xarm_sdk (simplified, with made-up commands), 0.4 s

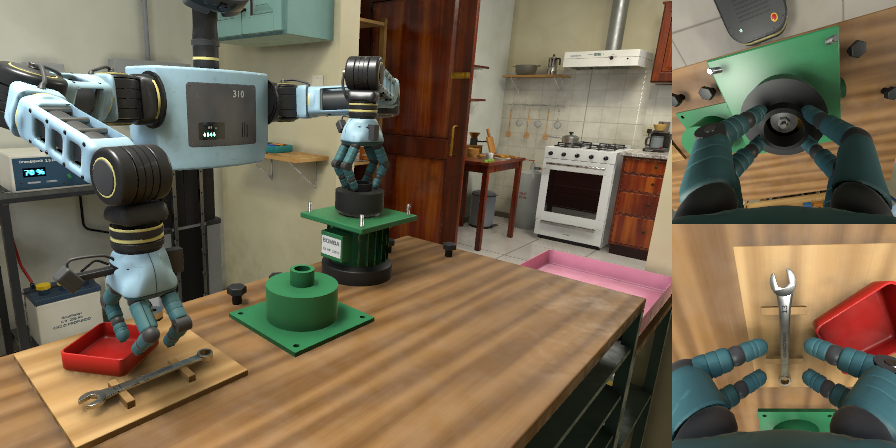R 546 -443 943, 0 0 -100, -100 7 0, 31, tips 19 -22 109, 19 25 111, -19 26 111, -19 -26 111. L 465 88 1085, 0 0 -100, 31 95 0, 34, tips 19 25 130, 19 -25 131, -19 -26 131, -19 26 131. Base. Camera 1072 -701 1253, -63 74 -25, 76 65 3
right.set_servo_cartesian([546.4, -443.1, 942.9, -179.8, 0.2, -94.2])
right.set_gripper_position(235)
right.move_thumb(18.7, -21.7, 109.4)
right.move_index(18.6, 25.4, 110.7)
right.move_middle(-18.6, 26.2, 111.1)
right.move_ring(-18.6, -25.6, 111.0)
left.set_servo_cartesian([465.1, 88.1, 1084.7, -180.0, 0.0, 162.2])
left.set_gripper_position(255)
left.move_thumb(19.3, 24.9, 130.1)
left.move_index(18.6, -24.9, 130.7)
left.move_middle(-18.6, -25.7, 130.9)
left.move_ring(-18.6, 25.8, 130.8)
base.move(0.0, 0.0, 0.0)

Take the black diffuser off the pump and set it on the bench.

right.set_servo_cartesian([546.3, -443.3, 943.1, -179.8, 0.2, -94.2])
right.set_gripper_position(150)
right.move_thumb(18.8, -18.7, 108.1)
right.move_index(18.6, 18.1, 106.8)
right.move_middle(-18.6, 18.7, 107.3)
right.move_ring(-18.6, -19.2, 107.0)
left.set_servo_cartesian([470.1, 101.0, 1179.2, -180.1, 0.3, 162.3])
left.set_gripper_position(141)
left.move_thumb(19.0, 10.6, 125.6)
left.move_index(18.6, -1.9, 121.7)
left.move_middle(-18.6, -1.2, 122.0)
left.move_ring(-18.6, 1.4, 121.8)
